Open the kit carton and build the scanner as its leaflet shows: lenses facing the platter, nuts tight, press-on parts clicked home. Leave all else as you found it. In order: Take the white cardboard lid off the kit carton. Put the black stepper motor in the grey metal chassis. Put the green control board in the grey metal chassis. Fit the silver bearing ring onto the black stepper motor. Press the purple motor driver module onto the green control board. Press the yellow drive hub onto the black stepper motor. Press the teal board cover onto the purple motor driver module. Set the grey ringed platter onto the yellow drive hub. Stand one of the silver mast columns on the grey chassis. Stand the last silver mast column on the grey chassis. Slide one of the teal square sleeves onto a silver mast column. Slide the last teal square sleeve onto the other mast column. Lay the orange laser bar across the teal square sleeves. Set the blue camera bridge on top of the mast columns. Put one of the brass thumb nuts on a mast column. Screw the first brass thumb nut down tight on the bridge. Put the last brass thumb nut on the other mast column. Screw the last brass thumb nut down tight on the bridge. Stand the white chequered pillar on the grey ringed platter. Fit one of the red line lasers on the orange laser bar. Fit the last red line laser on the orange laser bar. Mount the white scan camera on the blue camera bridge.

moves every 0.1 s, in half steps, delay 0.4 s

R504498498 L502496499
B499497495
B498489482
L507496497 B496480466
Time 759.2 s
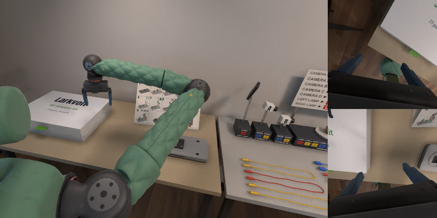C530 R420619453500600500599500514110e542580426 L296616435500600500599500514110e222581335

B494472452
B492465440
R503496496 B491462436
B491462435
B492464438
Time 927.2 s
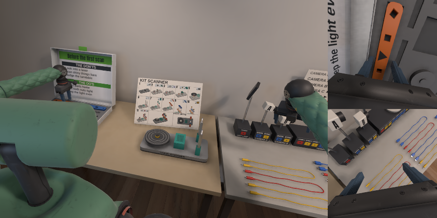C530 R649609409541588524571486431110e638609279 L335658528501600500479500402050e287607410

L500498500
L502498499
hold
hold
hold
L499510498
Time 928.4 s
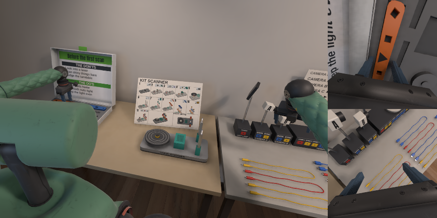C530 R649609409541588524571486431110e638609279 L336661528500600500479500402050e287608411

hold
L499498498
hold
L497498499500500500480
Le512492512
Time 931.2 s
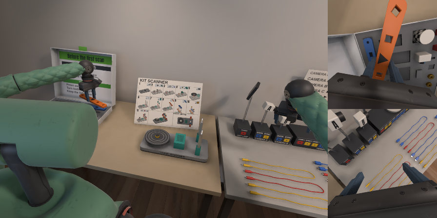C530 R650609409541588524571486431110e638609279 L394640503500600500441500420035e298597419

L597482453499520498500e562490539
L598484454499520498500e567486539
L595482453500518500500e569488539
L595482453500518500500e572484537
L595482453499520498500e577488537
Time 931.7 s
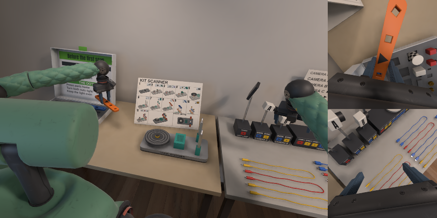C530 R650609409541588524571486431110e638609279 L421636491500600500426500432035e311593428

L597482453499520498500e580486535
L595482453500520500500
L593482454500520500500
L596482455500520500500e587492530
L596482455499520498500e592490528
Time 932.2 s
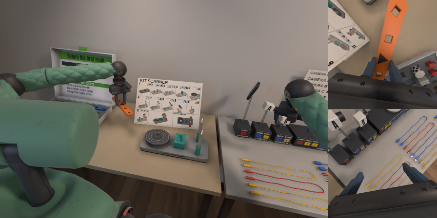C530 R650609409541588524571486431110e638609279 L446632480500600500416500446035e325589435

L595482453499520498500e592488523
L595482453500518500500e596490521
L597482453500518500500e601490519
L597482453500520500500e602492514
L593482454501520497500e600494511
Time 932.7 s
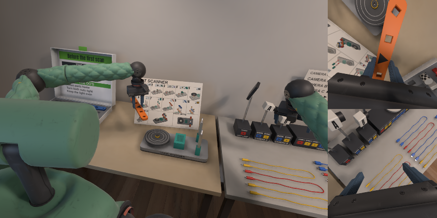C530 R650609409541588524571486431110e638609279 L475628467500600499407500464035e351584444

L597482453501520497500e603496507
L595482453500520500500e607492503
L595484453500520500500e608498500
L597480453499520498500e611500497
L595482453499520498500e609498491
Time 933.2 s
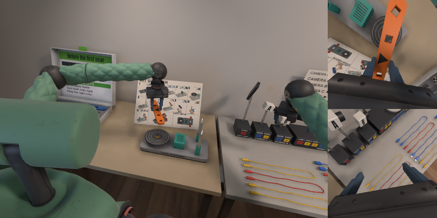C530 R650609409541588524571486431110e638609279 L502624454500600500402500482035e376580447

L595482453502520499500e610498486
L597482453502520499500e611500482
L595482453499518498500e611500477
L593482454499518498500e609502473
L583490459502518499500e596506473
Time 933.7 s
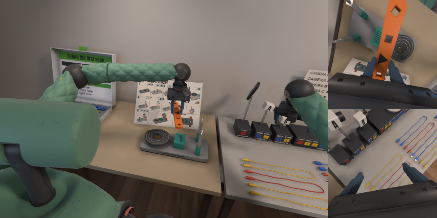C530 R650609409541588524571486431110e638609279 L526620444499600499400499499035e397578446

L566500467502514499500e581508475
L543512478499510498500
L521518488499506498500
L505512496
L498502496502502499500
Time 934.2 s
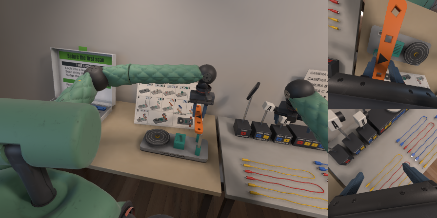C530 R650609409541588524571486431110e638609280 L551618432499600500401499516035e423576440

hold
hold
hold
hold
hold
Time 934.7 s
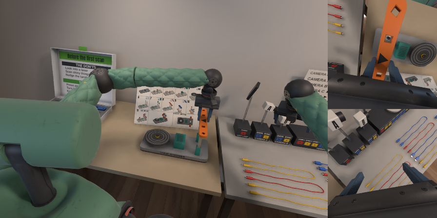C530 R649609409541588524571486431110e638609280 L556621430500600500402500520035e430578438

L496494500
hold
hold
hold
L496498497
L496500495
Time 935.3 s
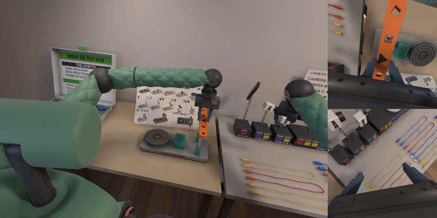C530 R650609409541588524571486431110e638609280 L556621431500600500402500520035e429578438

L496502495
L496506497
L497508499
L497508499
L497508499
L496508497
L496508497
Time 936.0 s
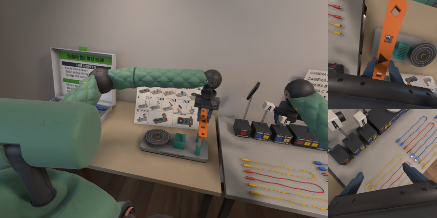C530 R650609409541588524571486431110e638609280 L556622430500600500402500520035e429579438

L497506499
L497506499
L499508498
L499508498
L496508497
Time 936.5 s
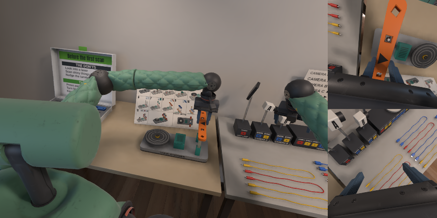C530 R650609409541588524571486431110e638609280 L555626430500600500402500520035e429581439

L496508497
L497508499
L497508499
L497508499e514510498
L496504497e512506497
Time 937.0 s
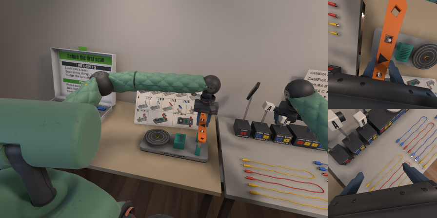C530 R650609409541588524571486431110e638609280 L556628430500600500402500520035e429582440

hold
hold
L499496498
hold
L497508499
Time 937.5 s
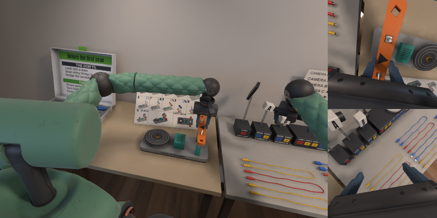C530 R650609409541588524571486431110e638609280 L555631430500600500402500520035e429583440

L497526499
L497540499
L496544497
L496544497e514528502
L497544499e510526502
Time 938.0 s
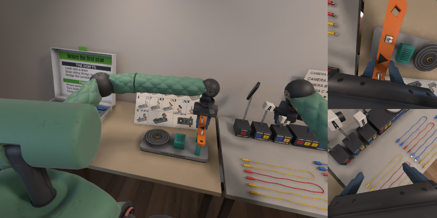C530 R650609409541588524571486431110e638609280 L556633430500600500402500520035e429584440

L497536499
L496526497
L496514497
L497506499
L497502499
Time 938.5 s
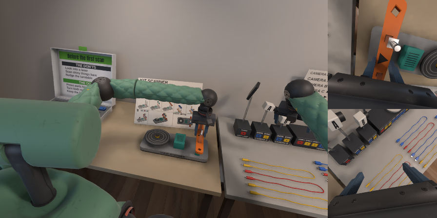C530 R650609409541588524571486431110e638609280 L555646430500600500402500520035e429590442

hold
hold
L497498499500502500515
hold
L497498499500500500500
hold
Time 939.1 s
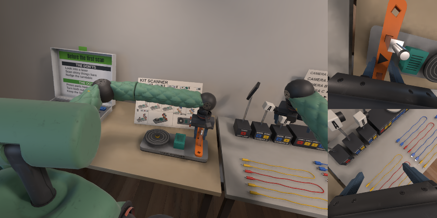C530 R649609409541588524571486431110e638609280 L555649430500600500402500520035e429592442

L498492496
L498472496
L497448499
L497418499e514464487
L491400500500496500500e508452485
L468402513500486500500e486458493
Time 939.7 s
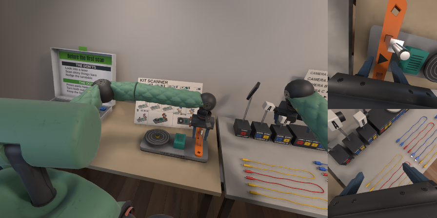C530 R650609409541588524571486431110e638609280 L555649430500600500402500520050e429593442

L441424530500478500500e460470505
L416460543500476500500e435488517
L404488549500474500500e420502522
L400508551500474500500e418514523
L404514549500474500500e421516519
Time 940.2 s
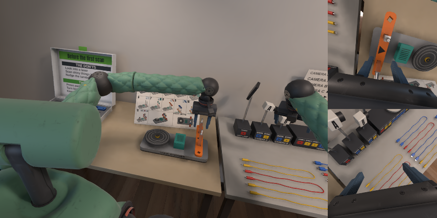C530 R650609409541588524571486431110e638609280 L551627432500600500401500514050e422580441

L404516549500474500500e419516516
L401518548498474501500e420518513
L398518552498474501500e417518510
L398516552500474500500e419518507
L402516550500476500500e422520503
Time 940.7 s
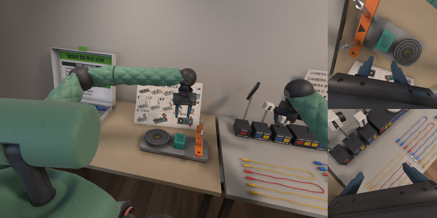C530 R649609409541588524571486431110e638609280 L528626444500600500400500492050e402580446

L402516550500476500500e423520501
L404516549501474502500e426518497
L399516549501474502500e425520495
L398518552500474500500e423520492
L400518551500474500500e427522490
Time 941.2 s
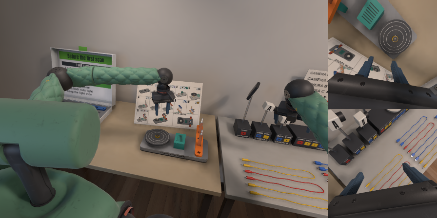C530 R649609409541588524571486431110e638609279 L499632460501600500406501466050e371584447

L403518547500474500500e435520488
L400516551500474500500e432522486
L402516550500476500500e438522485
L402518550500474500500e441518483
L400516551500474500500e442516481
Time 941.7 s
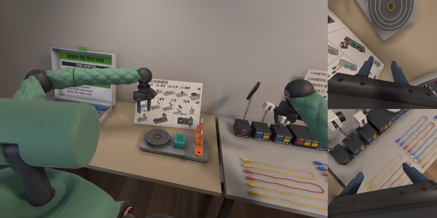C530 R649609409541588524571486431110e638609279 L473637473500600500417500444050e347588443

L402514550501474502500e447518481
L400516551501474502500e449518480
L402518550500474500500e454520482
L400518551500474500500e456520481
L402516550500476500500e458520480
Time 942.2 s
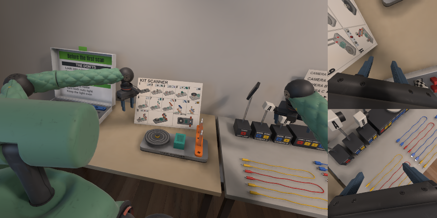C530 R649609409541588524571486431110e638609279 L447643487501600500433500426050e328592437

L401516548500474500500e463518482
L401518548500474500500e468518484
L402518550501474502500e470516483
L402518550501474502500e476518487
L415518544500478500500e482516491
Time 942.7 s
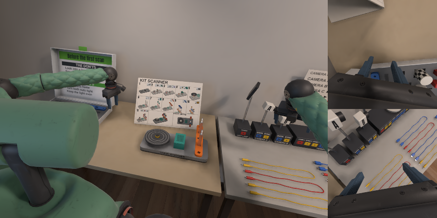C530 R649609409541588524571486431110e638609279 L420648501501600500453500412050e313596430

L430520535500482500500
L453520522503486501500
L473524513503490501500
L489514505500496500500
L496504500
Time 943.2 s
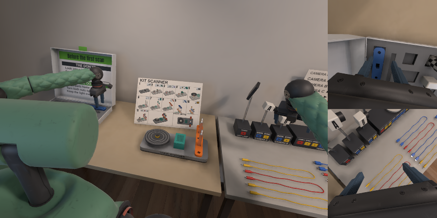C530 R649609409541588524571486431110e638609279 L397653513500600499472499404050e306600425

hold
hold
hold
hold
hold
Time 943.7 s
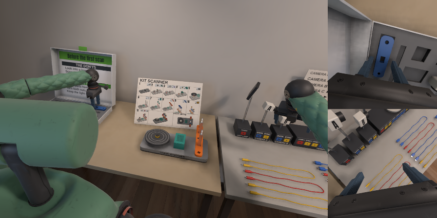C530 R650609409541588524571486431110e638609279 L391658517500600500480500402050e304602424

hold
L499498498
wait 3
L497510499
L497518499
L497512499
hold
L497500499
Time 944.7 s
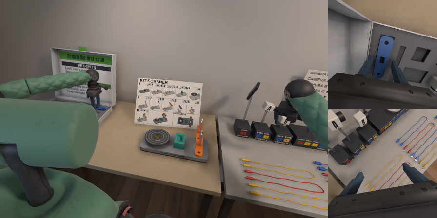C530 R650609409541588524571486431110e638609279 L391658517500600500479500402050e304602424

L497506499
L499506498
L499502498
hold
hold
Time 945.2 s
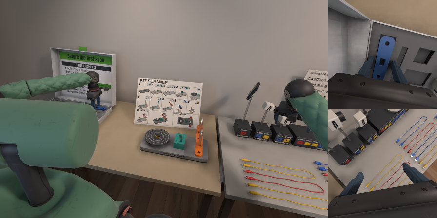C530 R650609409541588524571486431110e638609279 L391661517500600500479500402050e304603424

L496498497500500500480
hold
hold
hold
L499494498
L499478498500498500494
